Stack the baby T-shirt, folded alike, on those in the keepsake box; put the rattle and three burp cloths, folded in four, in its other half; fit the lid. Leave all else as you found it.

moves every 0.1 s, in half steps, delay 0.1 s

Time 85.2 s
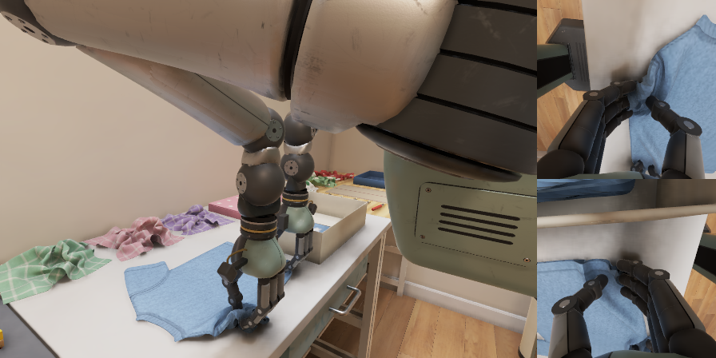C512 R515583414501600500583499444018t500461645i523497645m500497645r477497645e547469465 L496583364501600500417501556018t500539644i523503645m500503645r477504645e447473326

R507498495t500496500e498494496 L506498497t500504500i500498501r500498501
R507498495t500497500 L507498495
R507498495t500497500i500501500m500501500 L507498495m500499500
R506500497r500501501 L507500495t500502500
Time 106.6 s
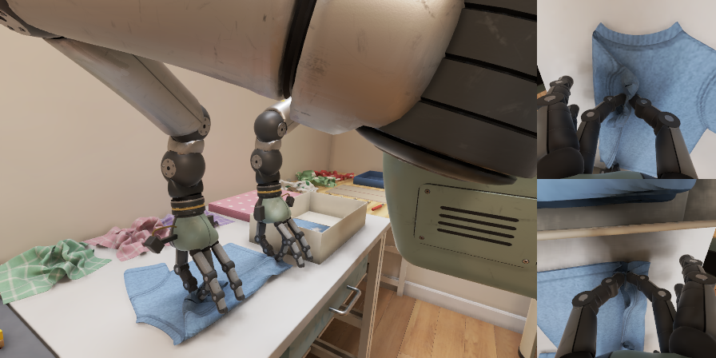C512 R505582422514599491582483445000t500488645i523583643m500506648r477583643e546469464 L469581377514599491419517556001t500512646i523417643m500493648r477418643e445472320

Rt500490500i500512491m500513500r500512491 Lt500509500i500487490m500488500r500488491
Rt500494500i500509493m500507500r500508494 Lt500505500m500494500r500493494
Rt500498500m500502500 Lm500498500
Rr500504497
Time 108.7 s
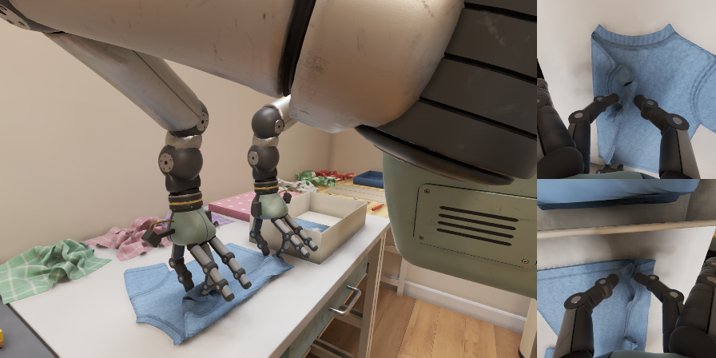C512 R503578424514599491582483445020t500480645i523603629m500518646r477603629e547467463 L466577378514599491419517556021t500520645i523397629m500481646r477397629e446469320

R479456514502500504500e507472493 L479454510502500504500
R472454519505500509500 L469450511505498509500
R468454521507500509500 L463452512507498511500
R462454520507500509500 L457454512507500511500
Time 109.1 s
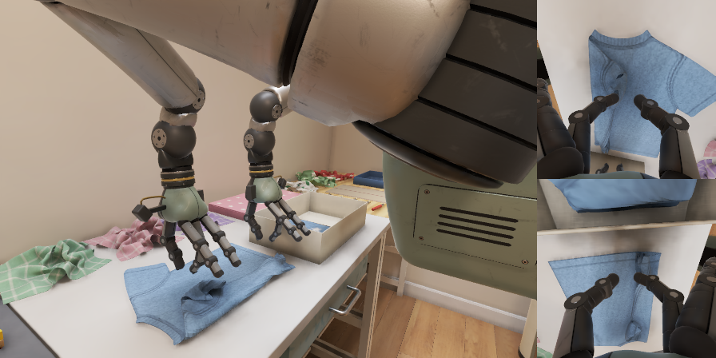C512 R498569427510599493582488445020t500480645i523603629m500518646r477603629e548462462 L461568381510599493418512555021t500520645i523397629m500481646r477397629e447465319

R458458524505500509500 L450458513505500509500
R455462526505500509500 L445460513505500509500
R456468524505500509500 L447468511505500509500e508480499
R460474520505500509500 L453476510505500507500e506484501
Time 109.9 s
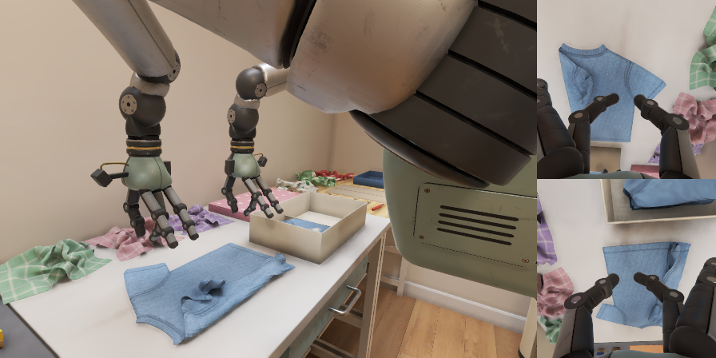C512 R482557437501600500583499444020t500480645i523603629m500518646r477603629e547455458 L441556385500600500417500556021t500520645i523397629m500481646r477397629e449457316

hold
hold
hold
R500498500 L509500495t500497500m500503500
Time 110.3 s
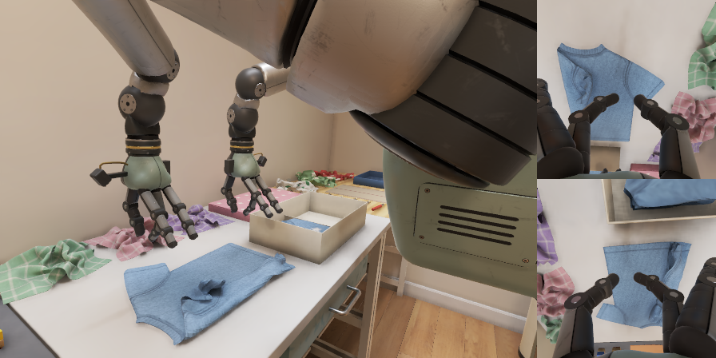C512 R482557436500600500583500444020t500480645i523603629m500518646r477603629e547455458 L441556385500600500417500556021t500520645i523397629m500481646r477397629e449457316

R498500502 L519500492500502500500t500496500m500504500
R498500502 L529500489500506500500t500496500m500504500
R498500502 L538502486500508500500t500496500m500504500
R496502504498500498500 L546504482500510500500t500496500m500504500
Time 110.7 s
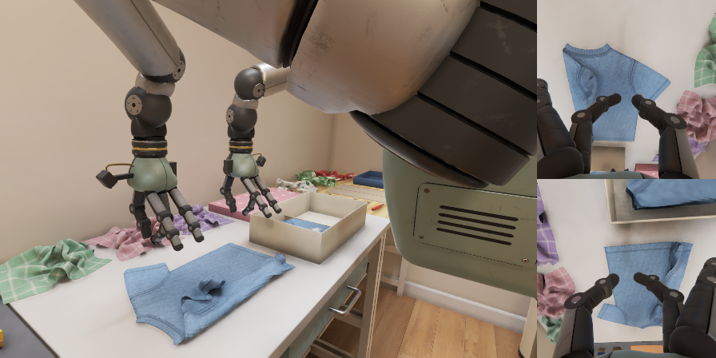C512 R481558437500600500583500444020t500480645i523603629m500518646r477603629e547455458 L446556384500600500419500558014t500516645i523397629m500485646r477397629e449457314

R493504505 L550506481500512500500t500496500m500505500
R493508507 L550510481500512500500t500499500i500500501m500503499r500500501
R493510507498502498500 L550514481498510500500t500494498i500503503m500510496r500502502
R493510509 L548516483498510500500t500498500i500501501m500501500r500500501
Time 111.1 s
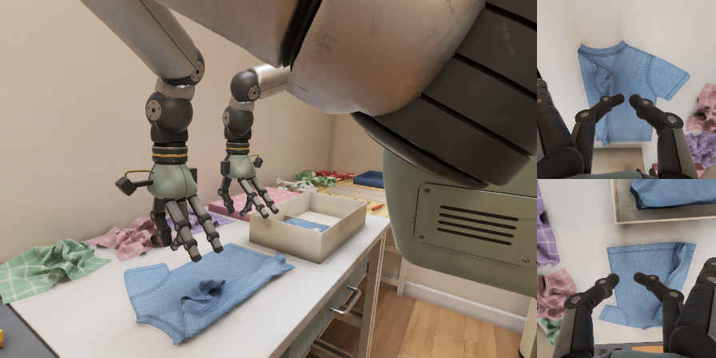C512 R479559439502600499583498444020t500480645i523603629m500518646r477603629e545456458 L456558380500600500424500565006t500513645i523397628m500490646r477397629e449457312

R493510509 L546516484500512500500t500496498i500501501m500505498r500502501e500502504
R491512509500500500500 L544518484500512500500t500501501i500498498m500497502r500500499e500502504
R491512509500500498500 L544520484500512500500t500499500m500502500e499508508
R491514509498500498500 L540522486500512500500t500494498i500501501m500509496r500500499e497510510
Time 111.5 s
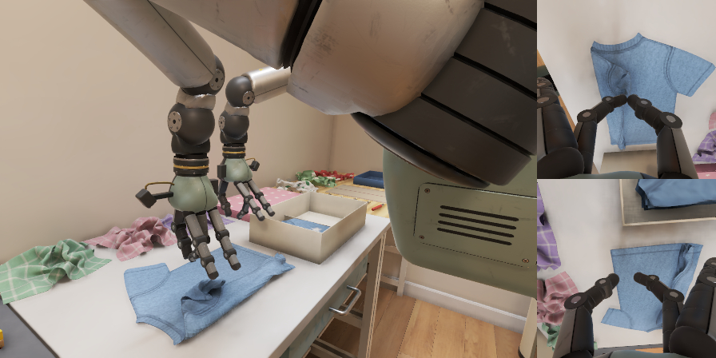C512 R477562441503600498583496444020t500480645i523603629m500518646r477603629e543458457 L466563376499600500430500571000t500511644i523399631m500493645r477401633e448457312

R491516511498500498500 L539524488500512500500t500501500i500498498m500500501r500496496
R489520513498500498500 L539530488502510502500t500501501i500497497m500496502r500496496
R487526515498500498500 L539536488502512502500r500496496
R487528513498500498500e478538498 L531540491502512502500t500501501i500496497
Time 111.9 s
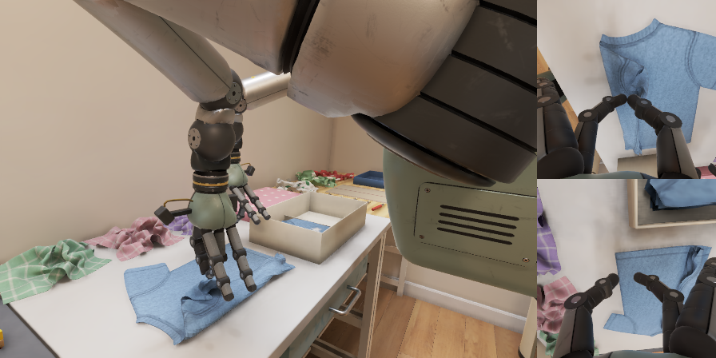C512 R475567444505600496582493444020t500480645i523603629m500518646r477603629e539462456 L475569374498600501436498577000t500511644i523400632m500492646r477403634e448460315

R491532507e478540498 L521544494502510502500
R496530504500500498500e484530496 L510542497502506502500i500498498
R498524502500500500500e486524497 L504534498
R500518500e490516497 L500526498
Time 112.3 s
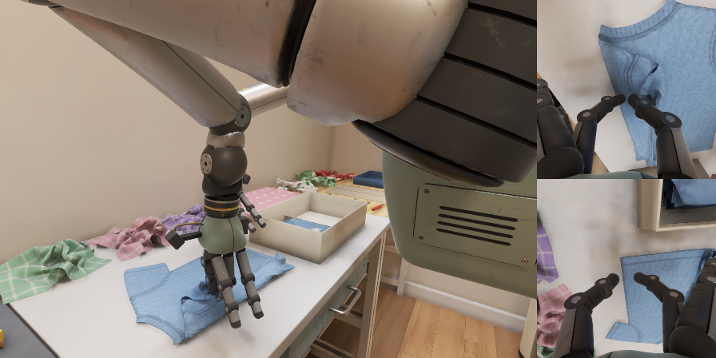C512 R473574446507600495582491444020t500480645i523603629m500518646r477603629e536468456 L478578373497600502441497581003t500511645i523397629m500491647r477404634e447465319

R500512500 L500518498
R502506498 L502508498
hold
hold
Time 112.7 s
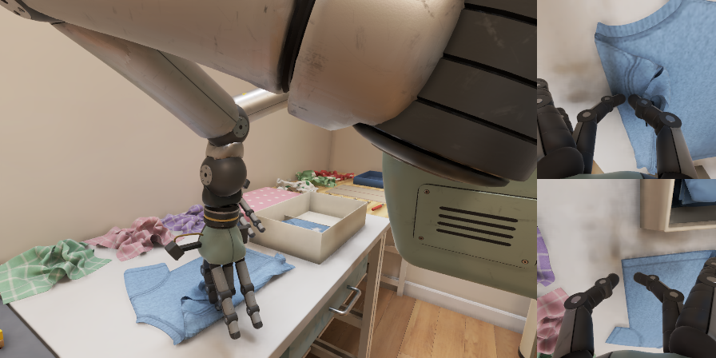C512 R472576446507600495582492444020t500480645i523603629m500518646r477603629e535470456 L478582373497600502441497581003t500511645i523397629m500491647r477404634e447468321

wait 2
L502502498
hold
L500502500
L500502500
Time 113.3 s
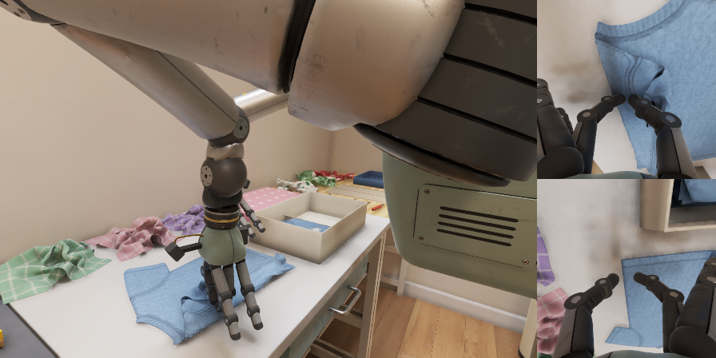C512 R472576446507600495582492444020t500480645i523603629m500518646r477603629e535470456 L478582372497600502441497581003t500511645i523397629m500491647r477404634e446469321

hold
L502502498
hold
hold
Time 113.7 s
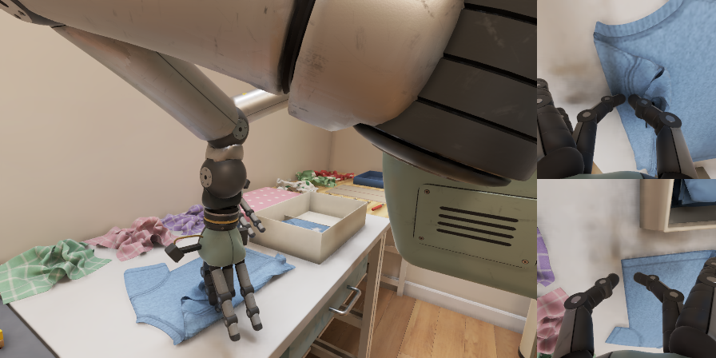C512 R472576446507600495582492444020t500480645i523603629m500518646r477603629e535470456 L478583372497600502441497581003t500511645i523397629m500491647r477404634e446469321

L502500500m500499500
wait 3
Lt500506499
Lt500512502
Lt500514503
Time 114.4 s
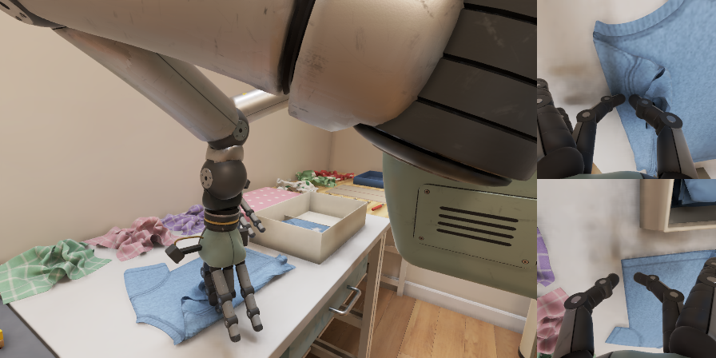C512 R472576446507600495582492444020t500480645i523603629m500518646r477603629e535470456 L478583373497600502441497581005t500514645i523397629m500491646r477404634e446469321

Lt500514503
Lt500514502
Lt500514501
Lt500514501
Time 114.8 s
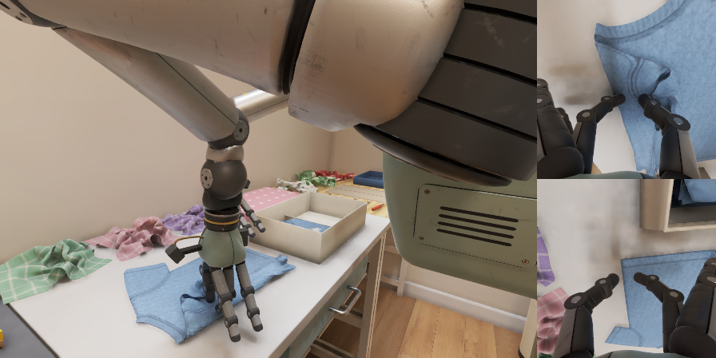C512 R472576446507600495582492444020t500480645i523603629m500518646r477603629e535470456 L478583373497600502441497581020t500529648i523397629m500491646r477404634e446469321

Lt500514500
Lt500514500
Lt500514499
Lt500513499
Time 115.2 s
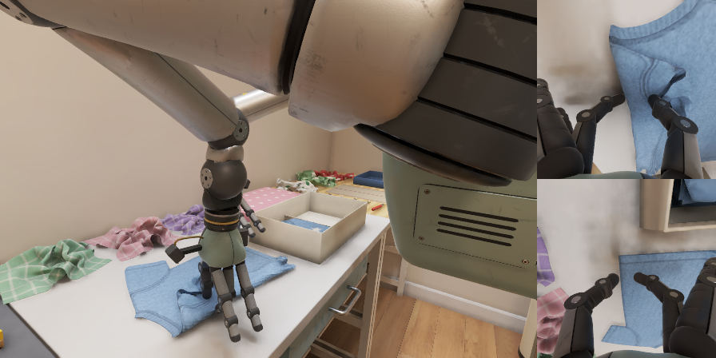C512 R472576446507600495582492444020t500480645i523603629m500518646r477603629e535470456 L478583373497600502441497581036t500544648i523397629m500491646r477404634e446469321

Lt500511499
hold
Lt500506500
Lt500505500
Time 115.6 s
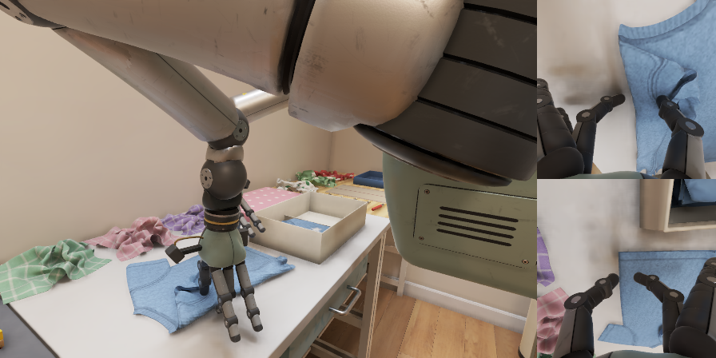C512 R472576446507600495582492444020t500480645i523603629m500518646r477603629e535470456 L478583373497600502441497581047t500555647i523397629m500491646r477404634e446469321

Lt500505500
Lt500505500
Lt500505499
Lt500505499
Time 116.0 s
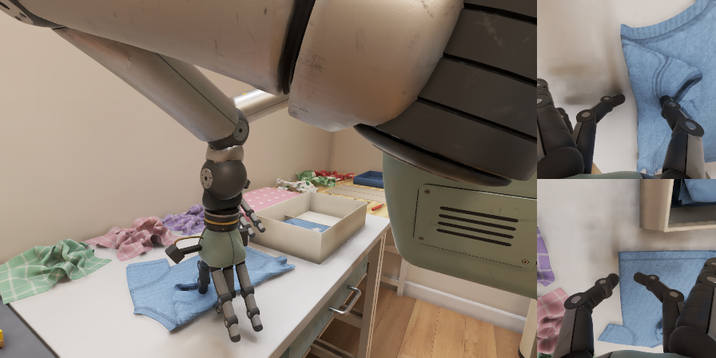C512 R472576446507600495582492444020t500480645i523603629m500518646r477603629e535470456 L478583373497600502441497581053t500561647i523397629m500491646r477404634e446469321

Lt500505499
hold
Lt500503500
Lt500503500
Lt500503500
Lt500504499
Lt500504499
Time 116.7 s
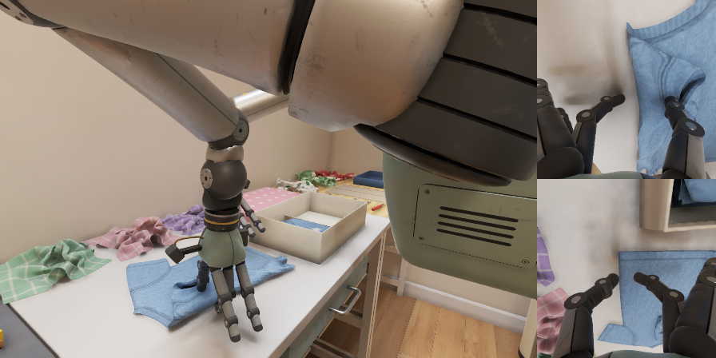C512 R472576446507600495582492444020t500480645i523603629m500518646r477603629e535470456 L478583373497600502441497581060t500568646i523397629m500491646r477404634e446469321

Lt500504499
Lt500504499
Lt500504499
Lt500504499
Lt500504499
Lt500504499
Lt500504498
Lt500505498
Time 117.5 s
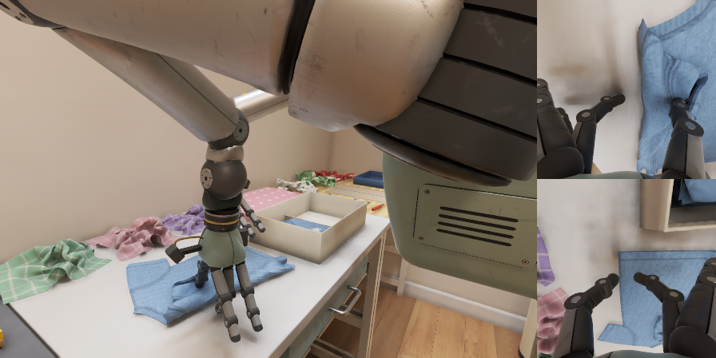C512 R472576446507600495582492444020t500480645i523603629m500518646r477603629e535470456 L478583373497600502441497581069t500577644i523397629m500491646r477404634e446469321

Lt500505498
hold
Lt500505497
Lt500506497
hold
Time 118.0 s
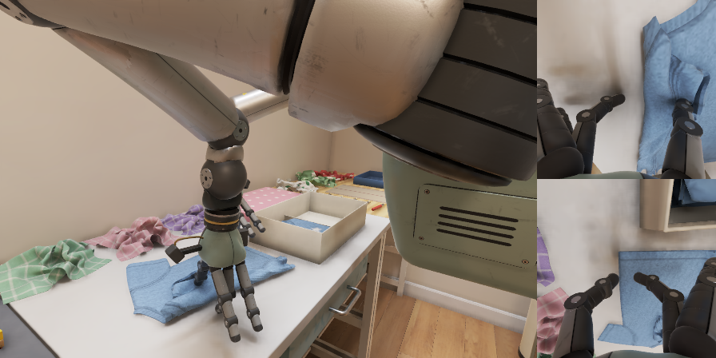C512 R472576446507600495582492444020t500480645i523603629m500518646r477603629e535470456 L478583373497600502441497581075t500583642i523397629m500491646r477404634e446469321

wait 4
Lt500496502
Lt500499500
Lt500486507
Lt500485507
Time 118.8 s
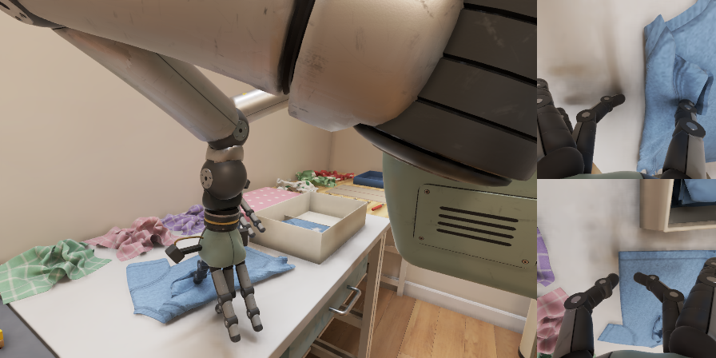C512 R472576446507600495582492444020t500480645i523603629m500518646r477603629e535470456 L478583373497600502441497581077t500585640i523397629m500491646r477404634e446469321

Lt500485507
Lt500484506
Lt500484505
hold
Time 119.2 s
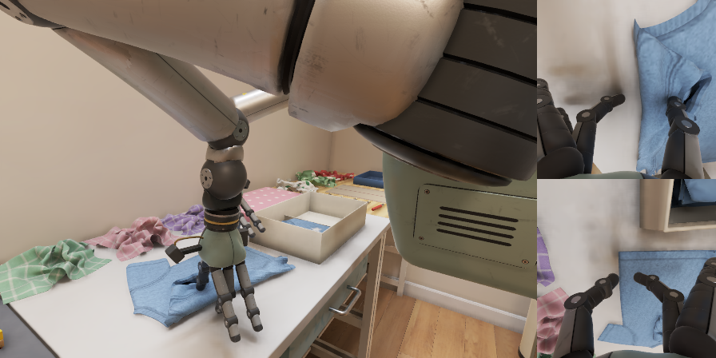C512 R472576446507600495582492444020t500480645i523603629m500518646r477603629e535470456 L478583373497600502441497581062t500570648i523397629m500491646r477404634e446469321

Lt500490502
Lt500492501
Lt500492501
Lt500492500
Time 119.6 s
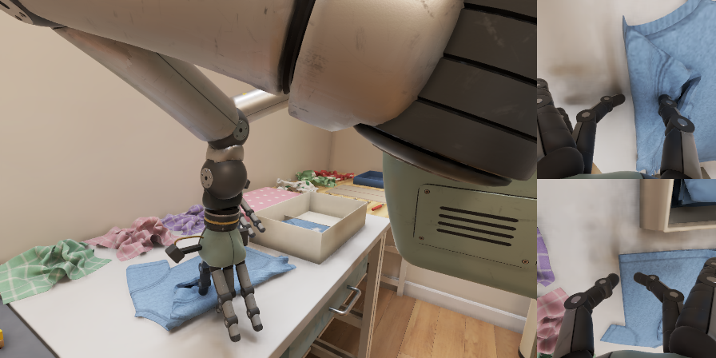C512 R472576446507600495582492444020t500480645i523603629m500518646r477603629e535470456 L478583373497600502441496581050t500558651i523397629m500491646r477404634e446469321

Lt500492500
Lt500492500
Lt500492500
Lt500492500
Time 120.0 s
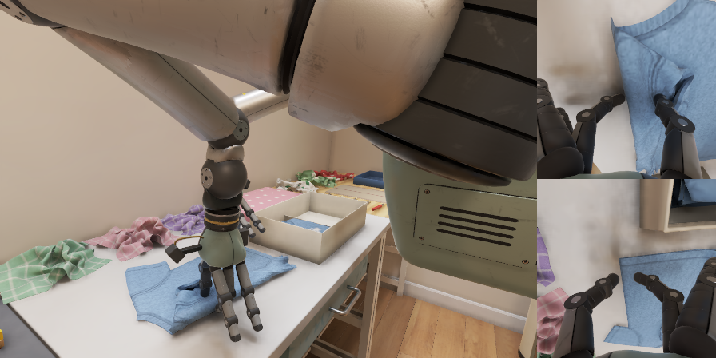C512 R472576446507600495582492444020t500480645i523603629m500518646r477603629e535470456 L478583373497600502441496581042t500550651i523397629m500491646r477404634e446469321

Lt500492499
L500500498t500492499
Lt500493499
Lt500493499
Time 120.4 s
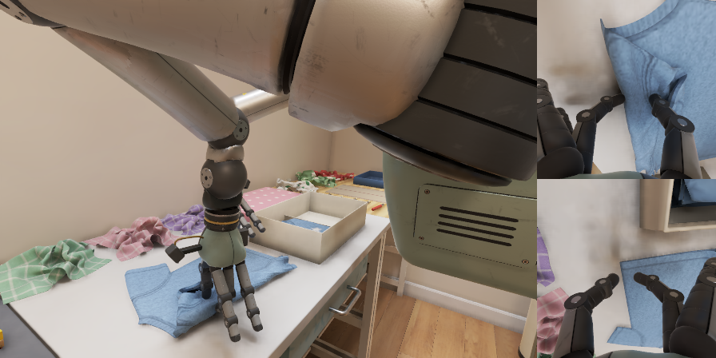C512 R472576446507600495582492444020t500480645i523603629m500518646r477603629e535470456 L478583373497600502441496581035t500543650i523397629m500490646r477404634e446469321

Lt500493498
Lt500493498
Lt500493498
Lt500493498
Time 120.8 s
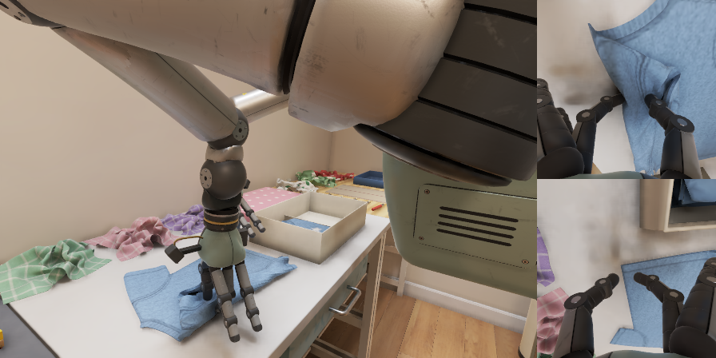C512 R472576446507600495582492444020t500480645i523603629m500518646r477603629e535470456 L478583373497600502441497581028t500536648i523397629m500490646r477404634e446469321

Lt500493497
Lt500494497
Lt500496498
hold
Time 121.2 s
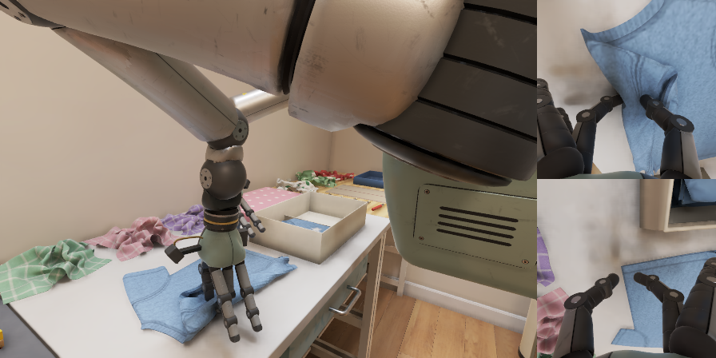C512 R472576446507600495582492444020t500480645i523603629m500518646r477603629e535470456 L478583373497600502441497581020t500528646i523397629m500490646r477404634e446469321

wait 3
L506494497t500496500m500489500
L511490493t500499500m500485500
L511482491500498500500t500504500m500484500
L505476490500494500500t500508500m500486500
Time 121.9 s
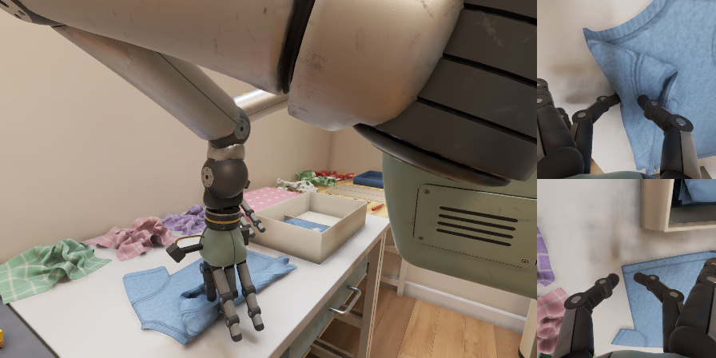C512 R472576446507600495582492444020t500480645i523603629m500518646r477603629e535470456 L479582372497600502441497581025t500525645i523397629m500483647r477404634e446469321

L497468490498488498500t500509500m500489500
L489462493498484496500
L480458496498482496500m500497500
L478460498498480496500
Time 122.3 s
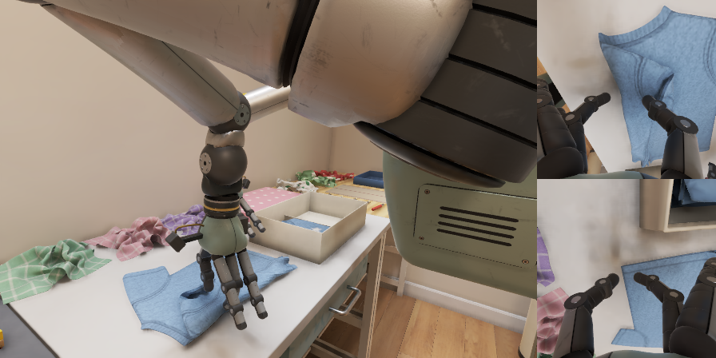C512 R472576446507600495582492444020t500480645i523603629m500518646r477603629e535470456 L478576370498600501435498576047t500533645i523397629m500468647r477404634e446465316

L478462500498482498500
L478464504498484500500
L475466506500484500500
L474468503500484500500e505480486
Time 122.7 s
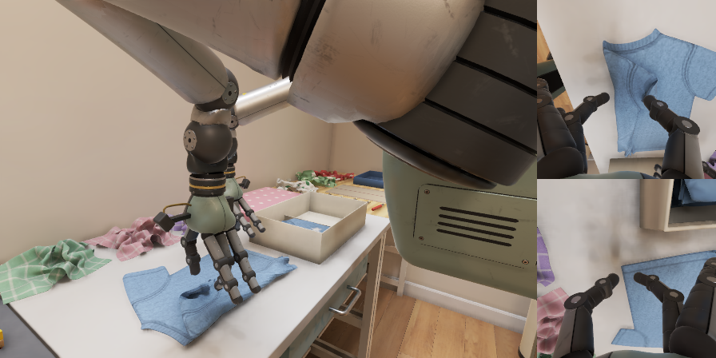C512 R472576446507600495582492444020t500480645i523603629m500518646r477603629e535470456 L473567371500600500425500566050t500534645i523397629m500467647r477404634e447461311

L476472504500486500500
L480476504500488500500
L484484502500492500500
L488488501500494502500
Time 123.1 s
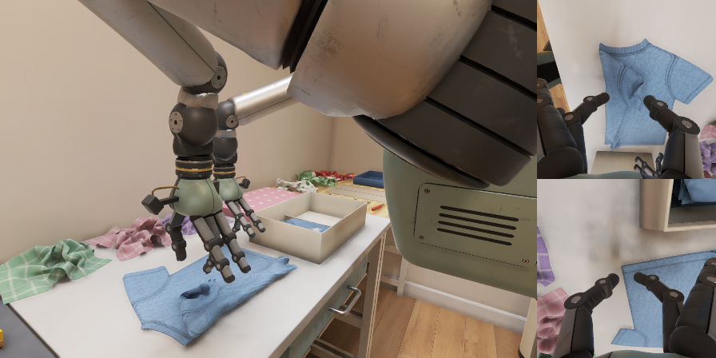C512 R472576446507600495582492444020t500480645i523603629m500518646r477603629e535470456 L467562372501600500418500558050t500535645i523397629m500467647r477404634e448458308

hold
L502496500500500500500
L502498500
hold
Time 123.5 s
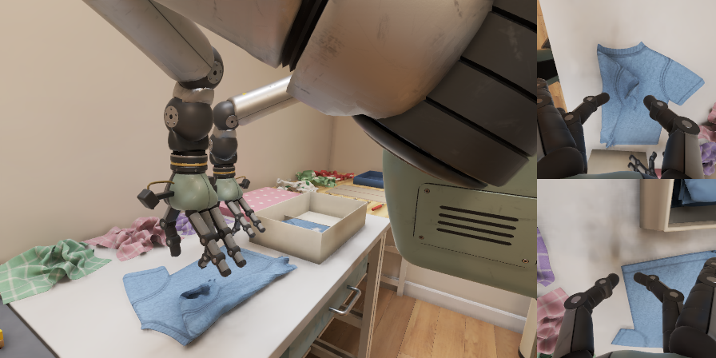C512 R472576446507600495582492444020t500480645i523603629m500518646r477603629e535470456 L466560372500600500417500556050t500535645i523397629m500467647r477404634e448457307

Rt500501500m500499500 Lt500498500m500502500r500494495
R506494497t500503499m500496499r500499501 L504500500t500495500m500505500
R513490491t500501500m500499500 L506502505t500492500m500509500
R521482486502500502500t500503499m500496499 L507504509t500489500m500511500
